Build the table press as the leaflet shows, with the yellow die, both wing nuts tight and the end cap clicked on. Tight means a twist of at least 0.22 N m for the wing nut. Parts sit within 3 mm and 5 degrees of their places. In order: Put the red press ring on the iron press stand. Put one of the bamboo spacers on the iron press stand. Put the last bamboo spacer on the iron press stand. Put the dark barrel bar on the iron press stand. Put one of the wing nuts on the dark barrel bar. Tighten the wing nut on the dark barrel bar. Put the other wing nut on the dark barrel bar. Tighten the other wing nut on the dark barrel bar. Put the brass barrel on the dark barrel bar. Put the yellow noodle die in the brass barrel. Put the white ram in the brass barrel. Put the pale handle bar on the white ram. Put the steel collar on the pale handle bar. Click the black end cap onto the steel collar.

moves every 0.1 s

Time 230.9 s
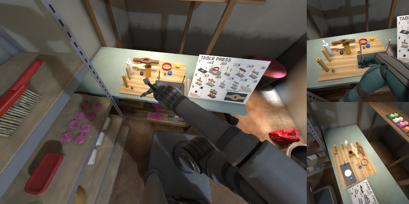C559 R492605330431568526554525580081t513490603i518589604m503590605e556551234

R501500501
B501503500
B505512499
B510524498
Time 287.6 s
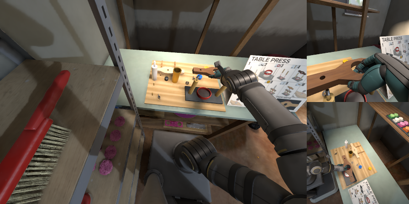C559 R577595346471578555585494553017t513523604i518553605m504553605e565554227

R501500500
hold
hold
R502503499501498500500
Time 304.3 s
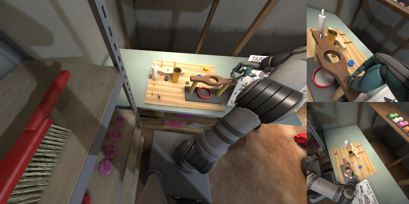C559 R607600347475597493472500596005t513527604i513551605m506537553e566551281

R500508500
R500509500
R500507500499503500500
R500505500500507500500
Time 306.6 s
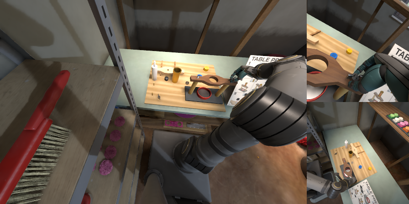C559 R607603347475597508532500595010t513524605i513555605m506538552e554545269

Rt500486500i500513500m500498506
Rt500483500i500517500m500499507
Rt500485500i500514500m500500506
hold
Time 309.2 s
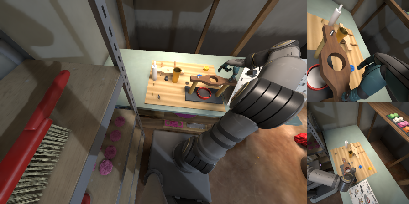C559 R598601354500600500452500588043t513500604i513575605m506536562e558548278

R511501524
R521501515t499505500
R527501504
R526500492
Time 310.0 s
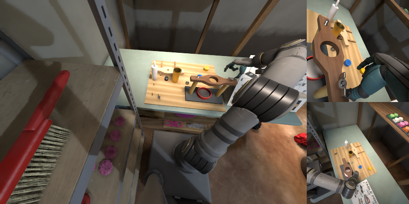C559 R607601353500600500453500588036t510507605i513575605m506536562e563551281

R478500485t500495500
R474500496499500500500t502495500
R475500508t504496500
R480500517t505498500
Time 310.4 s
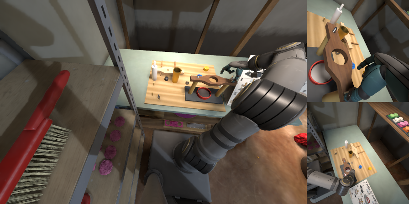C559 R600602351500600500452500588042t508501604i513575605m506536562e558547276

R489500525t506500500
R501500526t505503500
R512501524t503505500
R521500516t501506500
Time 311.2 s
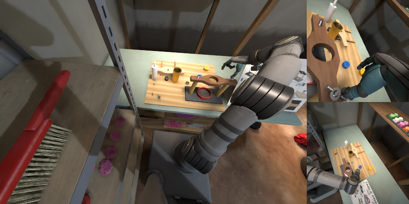C559 R606602358500600499453500588036t517507605i513575605m506536562e565552284

R501501472t494498499
R489500475t495496499
R480500483t498494499
R475500494t501494500
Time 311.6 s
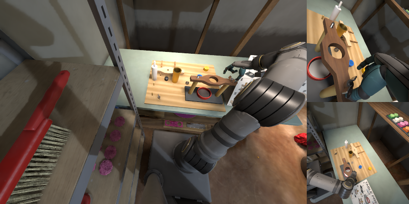C559 R605602350500600500453500588037t509506604i513575605m506536562e561549278

R474500506t503495500
R479500516t504497500
R488500525t505500501
R500500527t505501501
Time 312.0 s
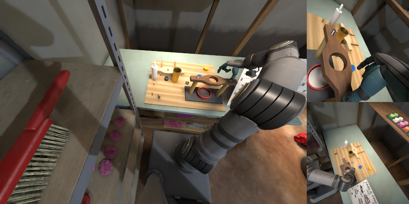C559 R598602354500600499452501588045t511499604i513575605m506536562e558548277

R512500525t504503501
R521500517t502506501
R526501506t499507500
R526501495t497506500
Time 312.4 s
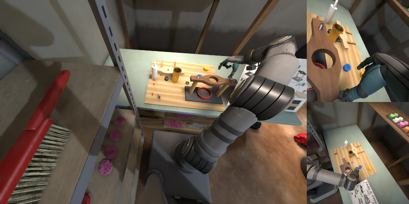C559 R603602360500600499453501588041t518502605i513575605m506536562e563551284

R522501484t495504500
R513500476t495501500
R502500472t495498500
R490500475t496496499
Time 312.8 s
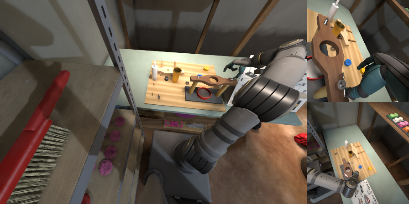C559 R607602354500600499453500588035t512509605i513575605m506536562e564551281

R480500482t498495499
R475500494t500495499
R474500506t503496500
R479500516t504498500
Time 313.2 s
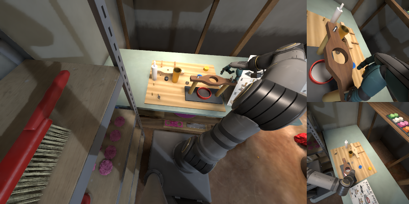C559 R600602351500600500453500588041t508502603i513575605m506536562e559547276

R488500524t506500501
R499500527
R511500525t503503501e510511523
R520500518t501505500
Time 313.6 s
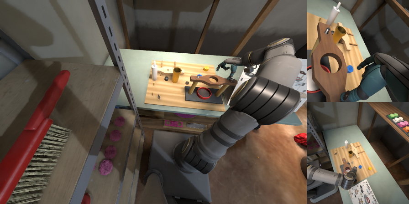C559 R599602358500600499453501588044t515499604i513575605m506536562e560549281

R525501507t499506500
R526501496t497505500
R522501484t496503500
R514501477t495501500
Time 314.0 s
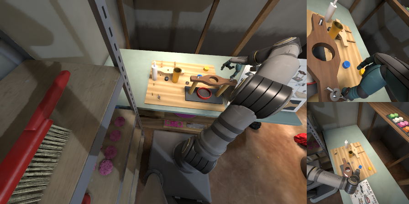C559 R606603359500600499453501588036t516507604i513575605m506536562e564552284

R503500473
R492500476t497497500
R483500483t500495500
R482500490t501495500
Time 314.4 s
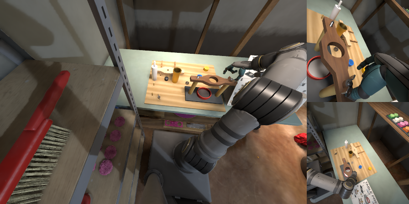C559 R605603351500600500453500588036t510508604i513575605m506536562e561549279

R487500495t503495500
Rt504497500
Rt505498500
R499500501
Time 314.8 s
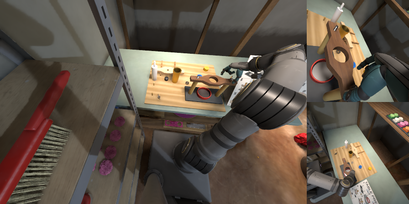C559 R602603350500600499452500588042t511502604i513575605m506536562e559548277

Rt504501500
hold
R500500502t502503500
R500500503
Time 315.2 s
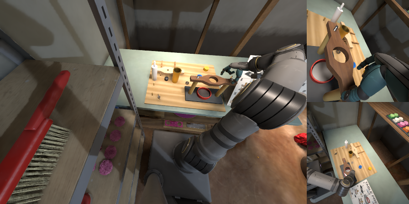C559 R602603350500600499452500588042t514501604i513575605m506536562e559548277

Rt502504501
hold
Rt501505501
Rt501506501
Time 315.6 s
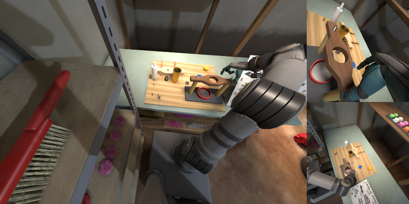C559 R602603350500600499452500588042t516501604i513575605m506536562e559548277

Rt500507500
hold
hold
Rt499506500
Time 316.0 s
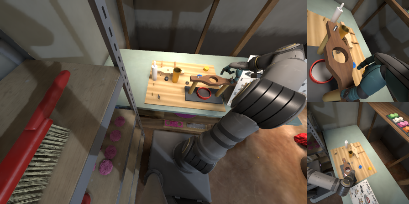C559 R602603350500600499452500588040t517503604i513575605m506536562e559548277

Rt497502501i500496500
Rt497501501i500491500
R501500501500499500500t497500500i500488500
R502500499t498499500i500489500
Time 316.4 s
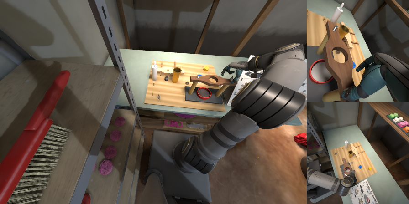C559 R602603350500600499452500588036t514503605i513565605m506536562e559548277

R503500498500498500500i500488500
R504500498500498500500i500488500
R505500498500497500500t500507500i501495499
R505500498t500500499i500501500
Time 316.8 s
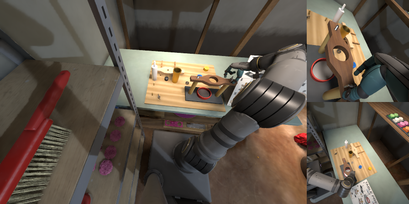C559 R603603349500600499450500586028t513505605i513554605m506536562e560548278

R505500498500498500500t500504500i500497500
R504500498500498500500t500507500
R504500497500497500500t500512500
R504500497t500512500
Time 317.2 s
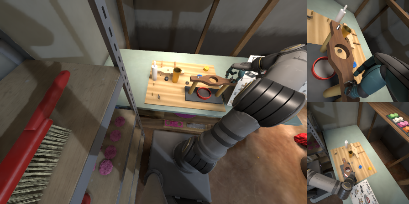C559 R605603349500600500447500585019t513513605i513552606m506536562e561549278

R504500498500498500500t500512500
R504500498t500512500
R504500498t500509498i501490497m500500499
R504500499t501520493i504477490m500500498
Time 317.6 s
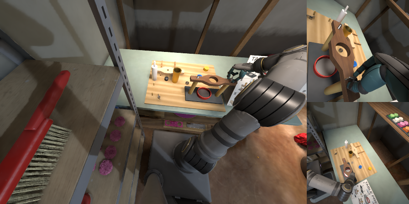C559 R606603348500600500446500584007t513522604i513548605m506536562e562549279

R503501499t502528488i506471484m500500497
R503500499t502522491i505477488
R503500499500502500500t501521492i504477489m500500497
R503500499500510500500t501518493i504479490
R503500499500520500500t501516495i504480492m500500497
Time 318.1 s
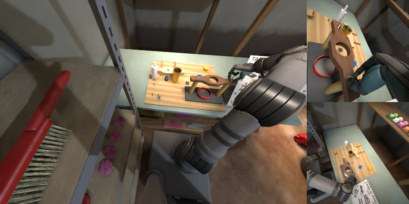C559 R607603347500600500449500586005t514524603i514547605m506537558e562549278

R502500499500535500500t501512496i503483493
R502500499499546499500t500508498i502487495m500500497
R503500499499554499500t500505499i501490497
R503500499500557499500t500502500i501493498m500500498
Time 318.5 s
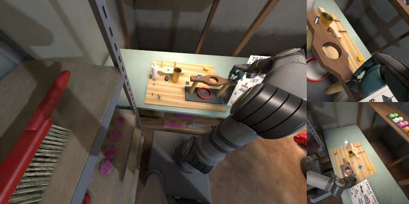C559 R606603348500600499492501600006t512524603i513547605m506537555e555545270

R504501498500558499500t501500500i501495498m500501498
R503501498500558499500t502499500i501495498m500501500
R502501498501557499500t502498501i501495499m500500502
R502500499501557499500m500499503
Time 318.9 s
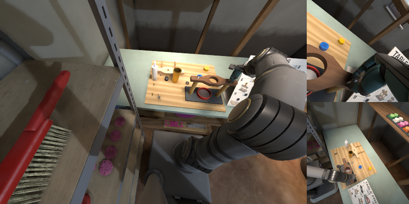C559 R607603347499600498555502583009t511522604i514549606m506537555e549543263

R502499499501557499500t503504500i501490497
R502500499501558498500t502505499i500491497m500500499
R502500499500558498500t503503499i500493497
R501500499500559498500t503501499i500495498m500501500
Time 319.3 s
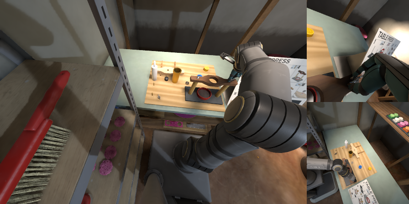C559 R607603347499600499594502533009t509521604i514548606m506537555e548544267

R501500499500559499500t504501500i500496499
R500499499500557499500t505504499i500494498m500500502
R499499500499552499500t507509499i501490497m500500501
R498500500499544499500t508512498i502487495m500500499
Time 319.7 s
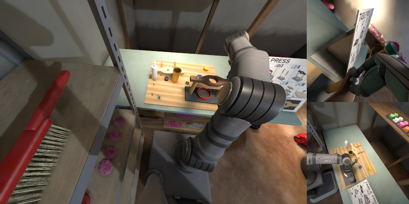C559 R608603347499600500595501470010t506520603i513549606m506537557e551548281

R498500501499534499500t508512498i502486495m500500498
R498500501500524500500t509510499i502487495m500500498
R498500502500515500500t510507499i501488495m500500498
Ri501489496m500500498
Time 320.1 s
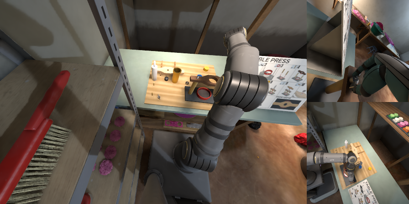C559 R607603347500600500581500442007t502524602i515549606m506537555e553551288

R498500502t511505500i500490496
Ri500489496
Rt511506500i500488496
Ri501488496m500501499
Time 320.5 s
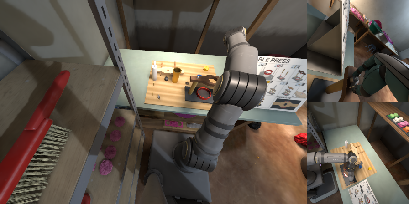C559 R607603347501600500580500440007t502523602i514549606m506537553e553552289

Rt511504501i501492497m500500501
Rt510496502i500505500
Rt509489502i499516500m499500506
Rt509487502i498519500m499499509
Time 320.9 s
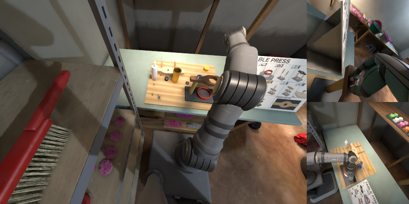C559 R607603347500600500580500440017t505517604i514556606m505537556e553552289

Rt511487502i498519499
Rt506493500i498515498
Rt502498500i498509498
Ri499500500
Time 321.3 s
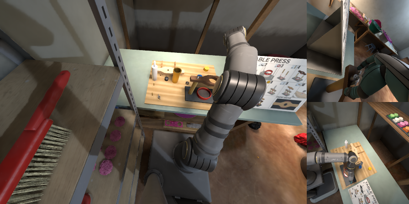C559 R607603347500600500579500439034t513509604i512574604m505536563e553552289

Ri500496501
Rt500501500i501495501
R501499500500495500500
R501498500500488500500
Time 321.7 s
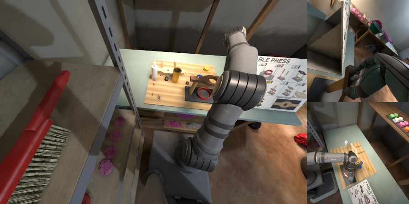C559 R607603347500600500581500441031t513510604i513569605m505536563e553552289

R500496500500483500500
R500494500500480500500
R498488500500483500500
R494480500500489500500
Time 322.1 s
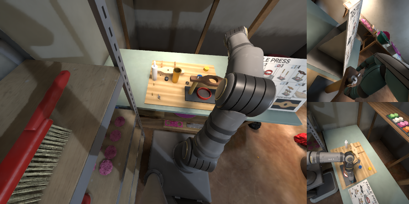C559 R607600347500600500591500459031t513510604i513569605m505536563e551549284

R481478499501490500500
R465483498503488501500
R448488497504483501500
R435491496506479501500
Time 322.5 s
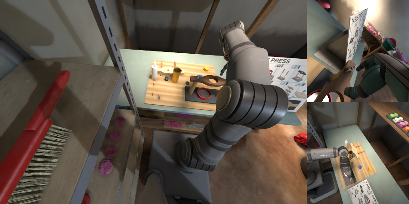C559 R594595347499600503596501474030t513510604i513569605m505536563e548546276

R428493495506476501500
R425494494507474501500
R424496495507471502500
R425498495508470502500
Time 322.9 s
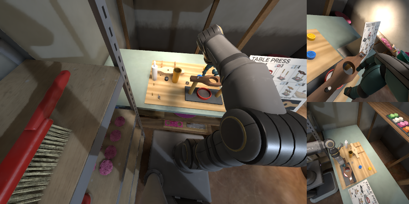C559 R569593345496599511600503505030t513510604i513569605m505536563e544543260

R425502495508469502500
R426507495507469501500
R429517495507472501500
R433528496506476501500
